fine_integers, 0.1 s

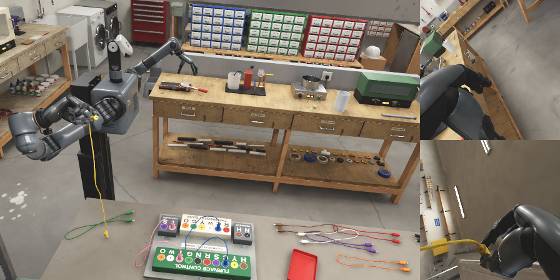R 184 -623 653, 97 -16 -19, 25 61 75, 1, tips 15 34 124, 25 58 125, 6 45 63, -14 43 56. L 332 635 359, 0 0 -100, -100 0 0, 96, tips 17 13 122, 29 -106 123, 6 -107 125, -18 -107 121. Base. Camera 611 -1538 1185, -3 85 -53, 99 8 8
18367,-62260,65255,8836,15560,5066,109,1536,3426,12359,2451,5848,12541,560,4522,6331,-1357,4279,5581,33236,63487,35925,-22212,22216,3,9600,1683,1262,12196,2906,-10596,12350,560,-10688,12460,-1799,-10704,12098,0,0,0

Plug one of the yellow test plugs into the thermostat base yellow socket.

18333,-62217,65284,8836,15560,5065,0,1889,4390,12084,2345,4872,12203,560,4473,6363,-1355,4283,5572,33214,63527,35911,-22212,22218,-16,9600,1683,1262,12196,2906,-10596,12350,560,-10687,12460,-1800,-10704,12098,-3,0,-1
